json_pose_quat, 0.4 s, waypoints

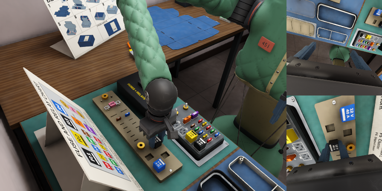R 749 -20 38, -1 0 -100, 100 -2 -1, 27. L 615 283 279, 0 0 -100, 0 -100 0, 110. Camera 1098 324 686, -47 -57 -68, -79 61 3
{"right": {"position": [0.749, -0.020, 0.038], "rotation": [0.002, -0.715, -0.699, 0.002], "gripper": 0.027}, "left": {"position": [0.615, 0.283, 0.279], "rotation": [0.000, -1.000, -0.001, 0.001], "gripper": 0.110}}

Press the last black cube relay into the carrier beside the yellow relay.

{"right": {"position": [0.698, -0.008, 0.072], "rotation": [0.000, -0.715, -0.699, 0.001], "gripper": 0.018}, "left": {"rotation": [0.001, -1.000, -0.001, 0.001]}}
